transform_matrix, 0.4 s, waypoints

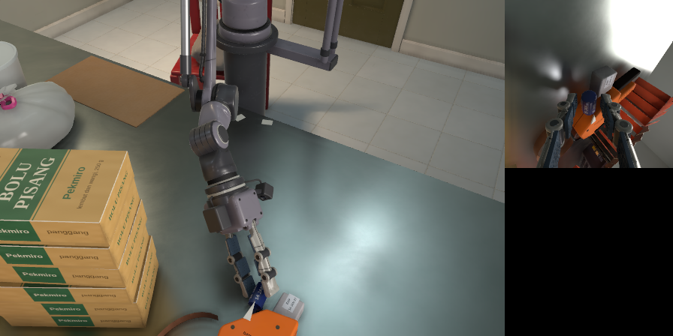R 533 355 42, 40 62 -68, -9 76 64, 34. Camera 801 506 600, -61 -37 -70, -52 86 0
matrix: -0.913 -0.090 0.397 0.533 0.193 0.763 0.617 0.355 -0.358 0.640 -0.679 0.042; gripper: 0.034

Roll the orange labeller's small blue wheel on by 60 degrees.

matrix: -0.913 -0.090 0.398 0.536 0.193 0.763 0.617 0.358 -0.359 0.640 -0.679 0.039
